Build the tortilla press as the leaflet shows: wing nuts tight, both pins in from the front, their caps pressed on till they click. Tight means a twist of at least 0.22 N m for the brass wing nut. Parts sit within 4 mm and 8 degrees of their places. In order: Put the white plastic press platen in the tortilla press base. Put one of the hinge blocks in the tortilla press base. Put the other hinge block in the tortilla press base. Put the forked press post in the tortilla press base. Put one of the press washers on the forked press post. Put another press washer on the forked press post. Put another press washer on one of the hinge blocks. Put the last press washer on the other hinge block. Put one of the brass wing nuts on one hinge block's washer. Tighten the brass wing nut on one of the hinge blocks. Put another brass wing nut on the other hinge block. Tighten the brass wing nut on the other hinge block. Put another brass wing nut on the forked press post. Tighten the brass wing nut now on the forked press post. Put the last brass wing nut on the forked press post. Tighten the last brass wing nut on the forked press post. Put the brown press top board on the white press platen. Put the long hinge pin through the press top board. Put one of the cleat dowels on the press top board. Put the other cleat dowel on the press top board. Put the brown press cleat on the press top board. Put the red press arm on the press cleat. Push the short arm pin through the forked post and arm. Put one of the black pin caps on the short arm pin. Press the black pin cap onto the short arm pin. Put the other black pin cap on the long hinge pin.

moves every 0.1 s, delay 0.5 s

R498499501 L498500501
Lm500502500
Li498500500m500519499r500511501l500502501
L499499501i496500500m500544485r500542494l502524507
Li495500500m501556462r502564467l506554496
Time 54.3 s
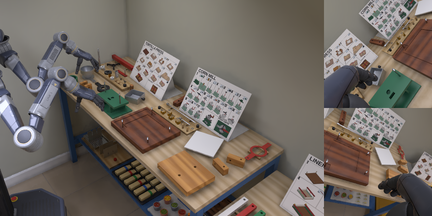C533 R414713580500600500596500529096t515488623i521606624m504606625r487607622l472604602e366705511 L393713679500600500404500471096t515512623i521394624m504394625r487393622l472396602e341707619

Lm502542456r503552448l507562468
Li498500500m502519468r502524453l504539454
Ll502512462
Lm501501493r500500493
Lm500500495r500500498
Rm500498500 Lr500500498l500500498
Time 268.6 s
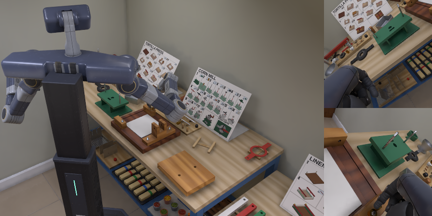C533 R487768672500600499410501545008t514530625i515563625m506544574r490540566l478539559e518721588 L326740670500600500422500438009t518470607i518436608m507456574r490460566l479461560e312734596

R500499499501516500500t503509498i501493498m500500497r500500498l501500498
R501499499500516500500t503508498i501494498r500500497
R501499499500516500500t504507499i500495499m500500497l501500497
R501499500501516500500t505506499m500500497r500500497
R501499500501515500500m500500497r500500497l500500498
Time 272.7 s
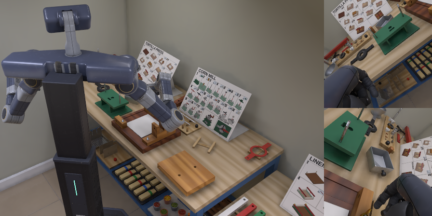C533 R488760672500600500455500589007t515531625i515562625m507544575r490540566l479539559e514727576 L326740670500600500422500438009t518470607i518436608m507456574r490460566l479461560e312734596

R500503499500483500500
R500502499500483500500
R500503499500483500500
R500503499500483500500
R500503499500484500500
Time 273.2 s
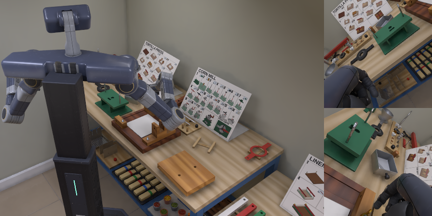C533 R488761672500600500441500581007t515531625i515562625m507544575r490540566l479539559e516725579 L326740670500600500422500438009t518470607i518436608m507456574r490460566l479461560e312734596

R500503499500484500500e505491513
R500502499500487500500
R500501499500491500500
R500500499500495500500
hold
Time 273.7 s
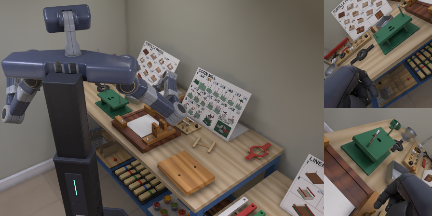C533 R488763672500600500419500558007t515531625i515562625m507544575r490540566l479539559e518721585 L326740670500600500422500438009t518470607i518436608m507456574r490460566l479461560e312734596

hold
R500505499500502500500
R500510499500503500500
R500511499500504500500
R500509499501507500500
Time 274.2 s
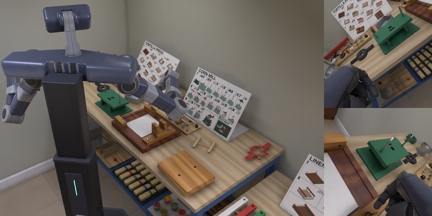C533 R488764672500600500409500542007t515531625i515562625m507544575r490540566l479539559e519719589 L326740670500600500422500438009t518470607i518436608m507456574r490460566l479461560e312734596

R500505499501514500500
R500501499500520500500
R500499499500523500500e495508483
R499499499500524499500
R500499499500524499500
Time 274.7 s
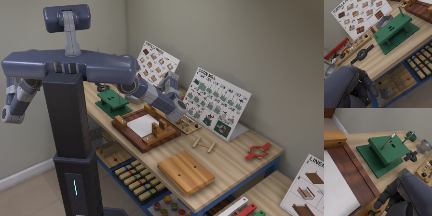C533 R488768672500600500412500547007t515531625i515562625m507544575r490540566l479539559e518722586 L326740670500600500422500438009t518470607i518436608m507456574r490460566l479461560e312734596

R500499499501524500500
R501499499501524500500t504501499i500499500
R502499499500523500500t507502499
R502499500500518500500t510502500
R503499500500512500500t513503500
